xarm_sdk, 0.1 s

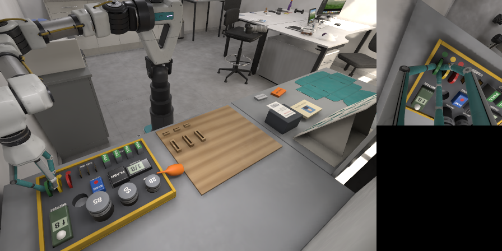R 497 -599 55, 0 -3 -100, -5 100 -3, 7, tips 0 -16 200, 6 3 199, -6 3 199. Base. Camera 979 -419 598, -63 41 -65, 51 86 5
arm.set_servo_cartesian([496.8, -599.2, 55.0, -178.2, 0.1, -177.0])
arm.set_gripper_position(35)
arm.move_thumb(0.0, -15.9, 199.6)
arm.move_index(6.5, 2.9, 199.1)
arm.move_middle(-6.2, 2.9, 199.2)
base.move(0.0, 0.0, 0.0)

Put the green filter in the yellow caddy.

arm.set_servo_cartesian([498.1, -594.6, 86.8, -178.4, -0.1, -177.5])
arm.set_gripper_position(85)
arm.move_thumb(0.0, -18.2, 199.6)
arm.move_index(12.6, 5.9, 199.1)
arm.move_middle(-12.2, 5.8, 199.1)
base.move(0.0, -0.1, 0.0)
